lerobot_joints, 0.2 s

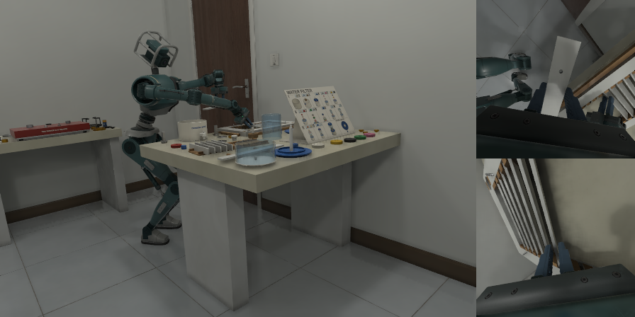R joints 81 8 -99 65 -105 33 -74, 620 99 770, 46 54 -71, -46 -54 -71, 13. L joints 102 52 -88 115 101 -97 -34, 400 201 912, 0 0 -100, 99 -14 0, 35. Torso joints 262. Base. Camera 943 -2128 1055, -18 96 -22, 98 17 -6
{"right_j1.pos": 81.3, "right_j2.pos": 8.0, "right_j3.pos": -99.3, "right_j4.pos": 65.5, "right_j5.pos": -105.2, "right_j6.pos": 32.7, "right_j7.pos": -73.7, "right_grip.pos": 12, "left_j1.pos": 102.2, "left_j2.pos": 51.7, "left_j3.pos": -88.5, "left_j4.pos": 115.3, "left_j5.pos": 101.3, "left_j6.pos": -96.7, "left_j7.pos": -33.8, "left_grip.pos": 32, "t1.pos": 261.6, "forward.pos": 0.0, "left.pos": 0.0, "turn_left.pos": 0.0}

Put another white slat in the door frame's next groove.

{"right_j1.pos": 84.2, "right_j2.pos": 11.9, "right_j3.pos": -99.0, "right_j4.pos": 72.1, "right_j5.pos": -106.0, "right_j6.pos": 35.3, "right_j7.pos": -70.6, "right_grip.pos": 12, "left_j1.pos": 102.1, "left_j2.pos": 51.8, "left_j3.pos": -88.4, "left_j4.pos": 115.4, "left_j5.pos": 101.4, "left_j6.pos": -96.7, "left_j7.pos": -33.8, "left_grip.pos": 0, "t1.pos": 261.7, "forward.pos": 0.1, "left.pos": 0.1, "turn_left.pos": 0.0}
